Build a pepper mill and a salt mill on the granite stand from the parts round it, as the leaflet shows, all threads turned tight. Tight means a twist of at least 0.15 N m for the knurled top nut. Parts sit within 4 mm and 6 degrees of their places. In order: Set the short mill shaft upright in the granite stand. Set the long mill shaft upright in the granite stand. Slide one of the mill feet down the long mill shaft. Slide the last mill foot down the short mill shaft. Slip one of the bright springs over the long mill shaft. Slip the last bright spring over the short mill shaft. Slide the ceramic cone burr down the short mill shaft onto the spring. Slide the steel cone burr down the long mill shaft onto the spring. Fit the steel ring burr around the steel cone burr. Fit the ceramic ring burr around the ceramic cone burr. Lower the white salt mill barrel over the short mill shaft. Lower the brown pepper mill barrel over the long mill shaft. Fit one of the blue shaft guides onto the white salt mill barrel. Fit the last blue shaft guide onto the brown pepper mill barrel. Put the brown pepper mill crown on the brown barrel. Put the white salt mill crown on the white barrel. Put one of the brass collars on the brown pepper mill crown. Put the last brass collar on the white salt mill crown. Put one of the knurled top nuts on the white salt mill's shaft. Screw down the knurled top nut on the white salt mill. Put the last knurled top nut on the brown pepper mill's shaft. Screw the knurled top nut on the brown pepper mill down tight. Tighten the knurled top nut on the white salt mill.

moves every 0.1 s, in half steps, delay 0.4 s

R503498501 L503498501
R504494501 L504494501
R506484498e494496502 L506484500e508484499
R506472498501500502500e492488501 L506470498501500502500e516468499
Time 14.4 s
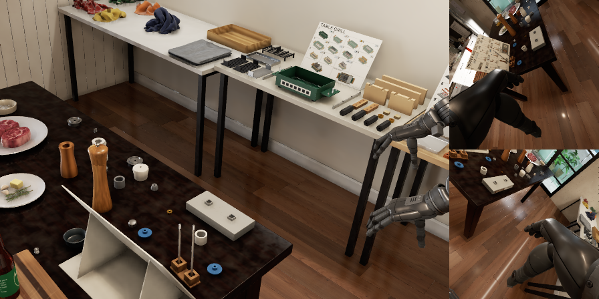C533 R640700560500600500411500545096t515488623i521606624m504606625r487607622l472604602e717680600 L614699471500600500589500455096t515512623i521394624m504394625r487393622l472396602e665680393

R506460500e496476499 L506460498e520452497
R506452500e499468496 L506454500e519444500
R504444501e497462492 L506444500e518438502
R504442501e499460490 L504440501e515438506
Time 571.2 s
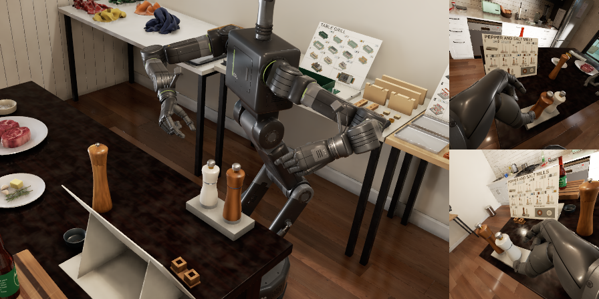C533 R481712601573552456448500415028t515517624i515576625m506544574r490540566l478539560e440697718 L552689535451564560577500563027t515482624i515425625m506457574r490459566l479461559e622686589

R531514438495502493500e539496436
R527516457e534504452
R524516472e528508465
R521516482e523510475
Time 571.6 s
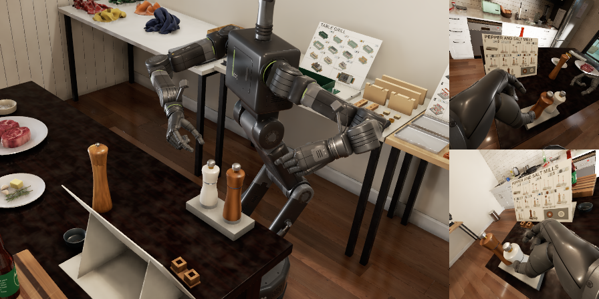C533 R488714586575546453447500415028t515517624i515576625m506544574r490540566l478539560e446699707 L552689535451564560577500563027t515482624i515425625m506457574r490459566l479461559e622686589

R519516487e521510480
R518512490e519508481
R513508494e514506487
Re509504490
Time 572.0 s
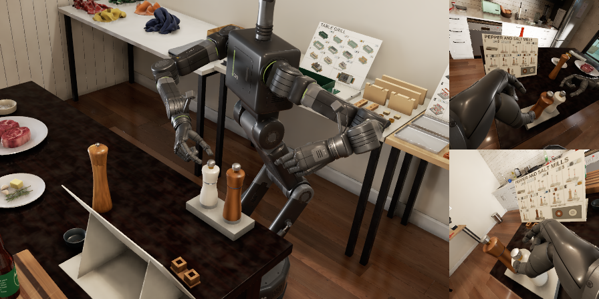C533 R496717575577542452446500416028t515517624i515576625m506544574r490540566l478539560e454700696 L552689535451564560577500563027t515482624i515425625m506457574r490459566l479461559e622686589

hold
hold
hold
hold
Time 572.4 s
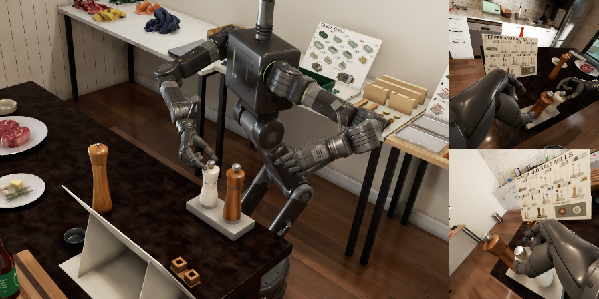C533 R499720573576543451446500416028t515517624i515576625m506544574r490540566l478539560e456701694 L552689535451564560577500563027t515482624i515425625m506457574r490459566l479461559e622686589

hold
R498498505
L499496504
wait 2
R499498503
hold
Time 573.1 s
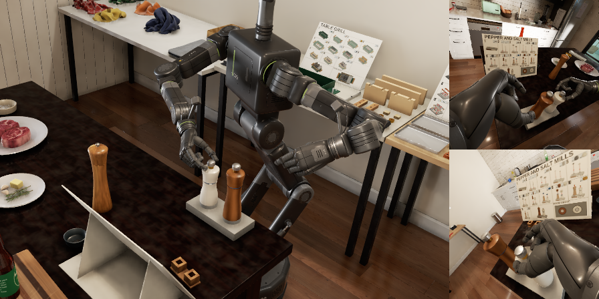C533 R499720574576543451446500416028t515517624i515576625m506544574r490540566l478539560e456701695 L552689535451564560577500563027t515482624i515425625m506457574r490459566l479461559e622686589

hold
R501498502i500499500
R503498501t500505500i500495500
Ri500495500
Ri500495500
Rt500504500i500495500
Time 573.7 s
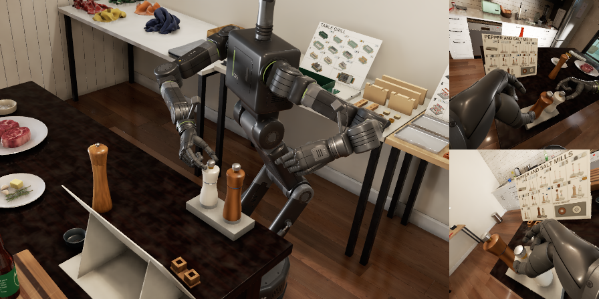C533 R499720574576543451446500416028t515517624i515576625m506544574r490540566l478539560e456701695 L552689535451564560577500563027t515482624i515425625m506457574r490459566l479461559e622686589

Ri500495500
Rt500504500i500495500
Rt500504500i500495500
Rt500504500i500495500
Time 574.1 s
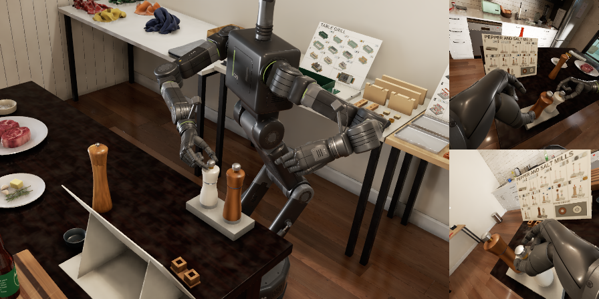C533 R499720573576543451446500416020t515522624i515571626m506544574r490540566l478539560e456701694 L552689535451564560577500563027t515482624i515425625m506457574r490459566l479461559e622686589

Rt499504500i500494500
Rt500501500i500498500
Rt501515496i502485495m500500498r500500498l501500498
Rt503528490i505473488m500500497r500500497
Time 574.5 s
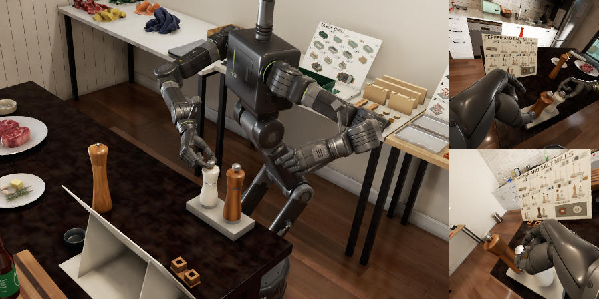C533 R499720574576543451446500416013t515526624i515565626m506544574r490540566l478539560e456701694 L552689536451564560577500563027t515482624i515425625m506457574r490459566l479461559e622686589

Rt504536484i507466482m500500497r500500497l501500497
Ri507468483m500500497r500500497
Rt504536484i507466483m500500497r500500497l501500497
Rm500500497r500500497
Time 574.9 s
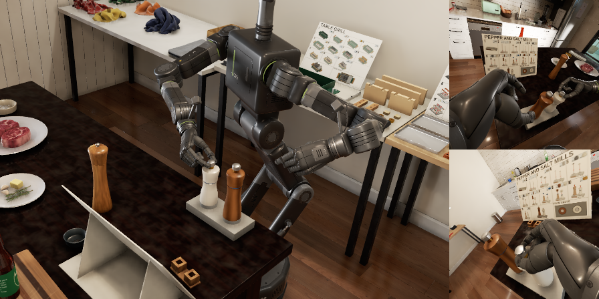C533 R499720574576543451446500416009t515528624i515562625m506544573r490540564l479539558e456701694 L552689535451564560577500563027t515482624i515425625m506457574r490459566l479461559e622686589

Rm500500497r500500497l500500498
Ri507466482m500500497r500500497l500500498
hold
R499498503500502500500m500500497r500501498l500501498
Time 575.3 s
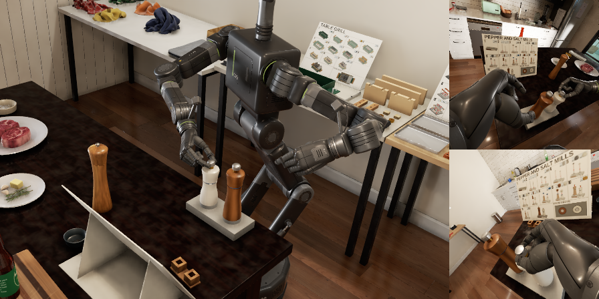C533 R499720574576543451446500416008t515529624i515562625m507544569r490540561l479539555e456701694 L552689535451564560577500563027t515482624i515425625m506457574r490459566l479461559e622686589

R499500504500508500500
R500500506500516500500e507520502
R502500506500520500500m500501498r499501499l500501499
R501498504500520500500e517534500
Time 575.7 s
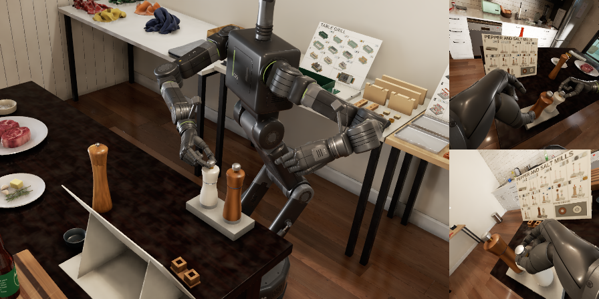C533 R499720573576543451446500416008t515529624i515562625m507544566r490540558l479539553e456701694 L552689535451564560577500563027t515482624i515425625m506457574r490459566l479461559e622686589

R501500504500520500500e519536500
R499498503500520500500r500502499l500501499
hold
L496498501
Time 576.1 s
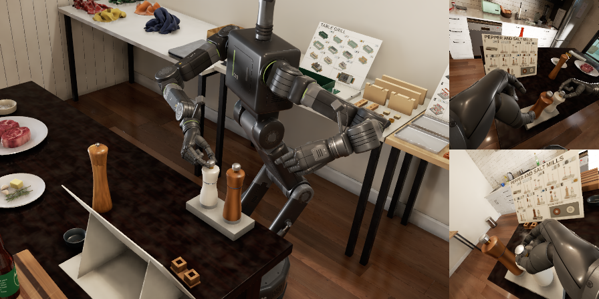C533 R500720574570543442436500423009t515530624i516562625m507545563r490541557l478541551e457707696 L552689536451564560577500563027t515482624i515425625m506457574r490459566l479461559e622686589

R496498501498502501500
Rt507534485
hold
hold
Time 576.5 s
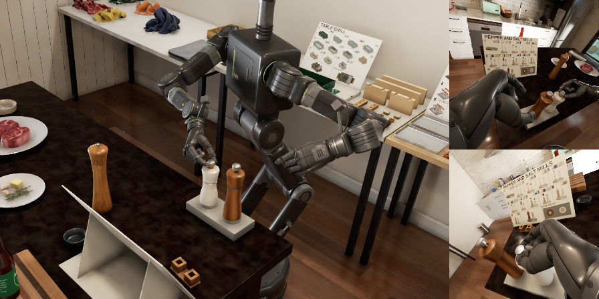C533 R500720574565543437430501428009t514530624i516563626m507545563r490543556l478542551e460712696 L553689536451564560577500563027t515482624i515425625m506457574r490459566l479461559e622686589

hold
hold
R496498501
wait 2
R497498503500512500500e509506495
R499498504500524500500e514512493
R501498504500530500500e519514489
R499498504500528500500e519510487
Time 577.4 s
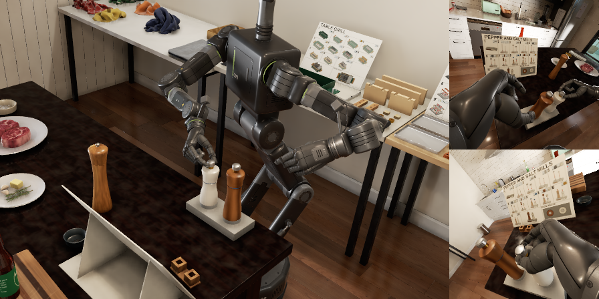C533 R500720574565542437430500428009t514530624i516563626m507545563r490543556l478542550e460712696 L552689535451564560577500563027t515482624i515425625m506457574r490459566l479461559e622686589

R499498503500518500500
hold
hold
hold
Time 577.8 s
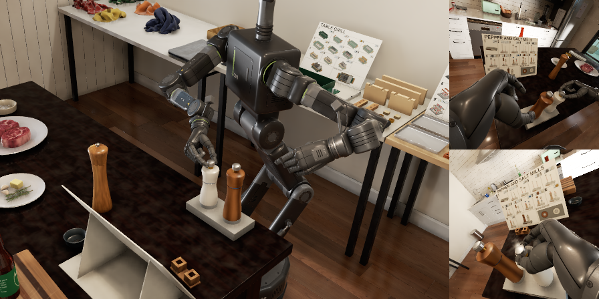C533 R500720574555543428421500439009t514530624i516563626m507545563r490543556l478542550e462714695 L552689535451564560577500563027t515482624i515425625m506457574r490459566l479461559e622686589

R499500504500518500500e512496485
R502500506498532501500e517492477
R501498504498528501500
hold
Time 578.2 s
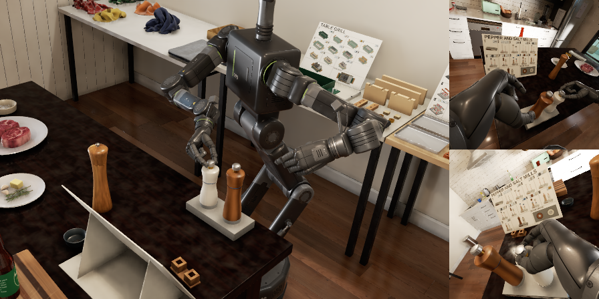C533 R500720574552543426418501443009t514530624i516563626m507545563r490543556l478542550e462714695 L552689536451564560577500563027t515482624i515425625m506457574r490459566l479461559e622686589

Rt508534485
hold
hold
Rt504518494i503481493
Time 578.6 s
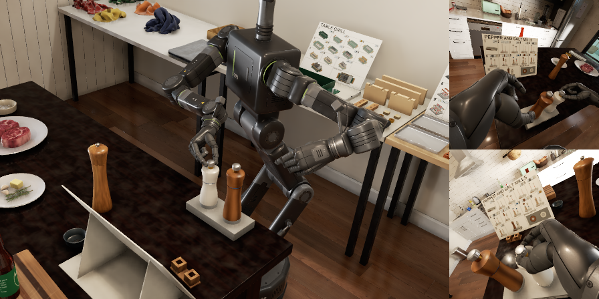C533 R500720574540542419410500456009t514530624i516563626m507545563r490543556l478542550e464713692 L553689535451564560577500563027t515482624i515425625m506457574r490459566l479461559e622686589

Rt499500500i500500501
Rt500499500i500501500
Rt500499500i500501499
Rt500499500i499501499
Rt500498500i499502500
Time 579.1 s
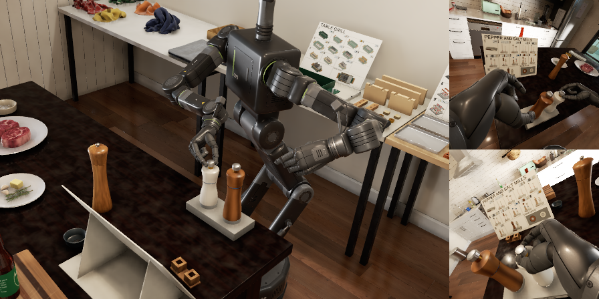C533 R500720574541542419411500455009t514530624i516564626m507545563r490543556l478542550e464713692 L552689536451564560577500563027t515482624i515425625m506457574r490459566l479461559e622686589

Rt501493500i500507500m500499504r500498504l500498503
Rt501489500i500510500m500499507r500499504l500499503
Rt501491500i500507499r500498507l501498506
Rt501497500m499500506l501499503
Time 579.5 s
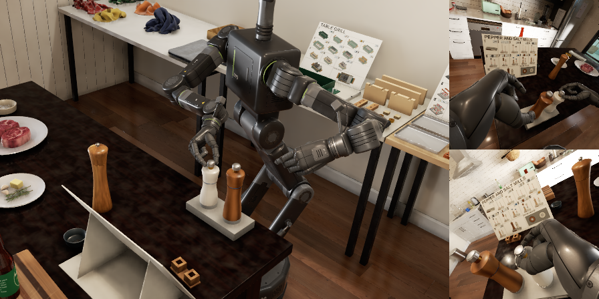C533 R500720574540542419410500456013t514527624i516566626m507545563r490543556l478542550e464713692 L552689536451564560577500563027t515482624i515425625m506457574r490459566l479461559e622686589

Ri500501500m499500505r500500503
Rr500500502l500500502
Rt500501500r500500502
hold
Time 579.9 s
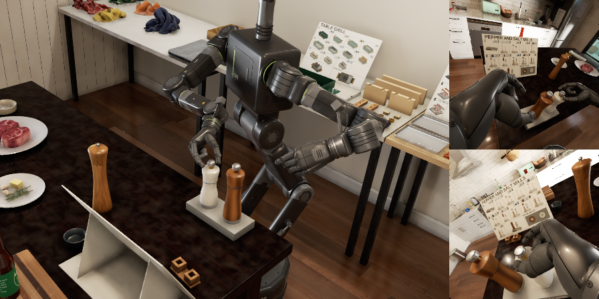C533 R500720574540542418410500456027t515517624i515575626m507544569r490541560l478540554e465713692 L552689535451564560577500563027t515482624i515425625m506457574r490459566l479461559e622686589

Rr500500502l500500502
hold
hold
R495492510e491486499
R489486518e479476505
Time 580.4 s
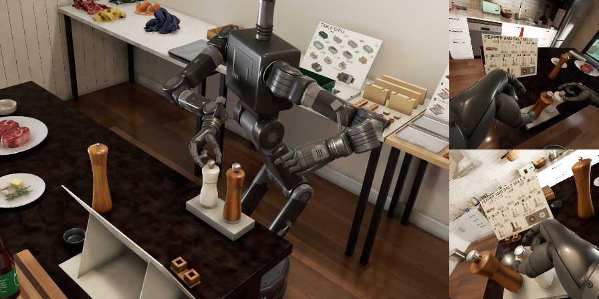C533 R500720574540542419410500456027t515518624i515576626m506544574r490541566l478540559e465713692 L552689535451564560577500563027t515482624i515425625m506457574r490459566l479461559e622686589

R480474534e465466514
R474466547e458468525
R465460557505498502500e452462534
R459456559508496504500e445440538
R451450561513494506500e440414542
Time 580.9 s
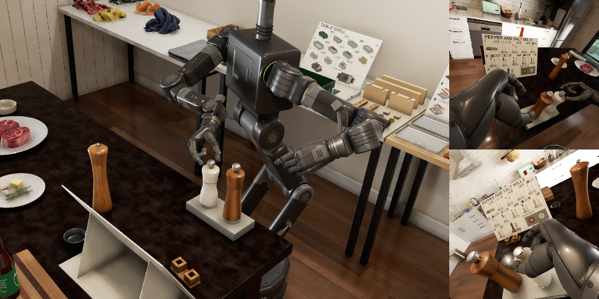C533 R498717577540542418410500456027t515518624i515576626m506544574r490541566l478540559e460710694 L552689535451564560577500563027t515482624i515425625m506457574r490459566l479461559e622686589

R446450565518492509500e441408550
R440446572521492512500e445412561
R439444574521492512500e453416567
R435440575521490512500e460414573
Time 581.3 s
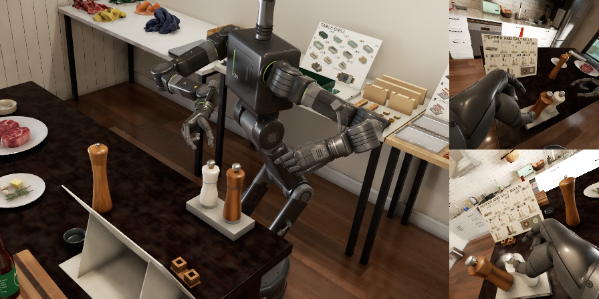C533 R490709589540547421411500455027t515518624i515576626m506544574r490541566l478540559e449698702 L552689536451564560577500563027t515482624i515425625m506457574r490459566l479461559e622686589

R438442572518490511500 Le500496500
R444448564516492509500e479448560
R455456554515494507500
R467474539512496504500
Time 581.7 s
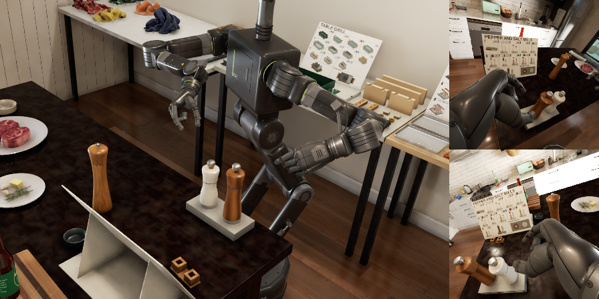C533 R478699604540561431414500450027t515518624i515576626m506544574r490541566l478540559e439681716 L552689535451564560577500563027t515482624i515425625m506457574r490459566l479461559e622686589

R479482524508496504500
R489492512
hold
hold
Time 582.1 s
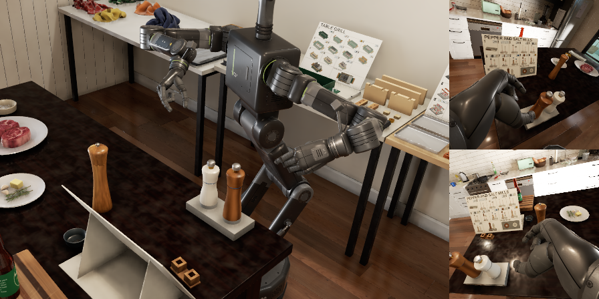C533 R470691614539569439416500446027t515518624i515576626m506544574r490541566l478540559e436673726 L552689536451564560577500563027t515482624i515425625m506457574r490459566l479461559e622685589

hold
hold
hold
R499500503
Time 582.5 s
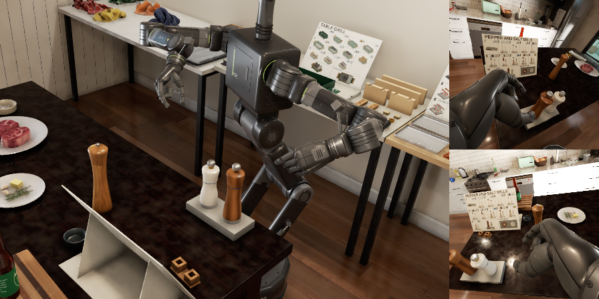C533 R468690617539571441416500445027t515518624i515576626m506544574r490541566l478540559e435671729 L552689535451564560577500563027t515482624i515425625m506457574r490459566l479461559e622685589

hold
hold
hold
hold
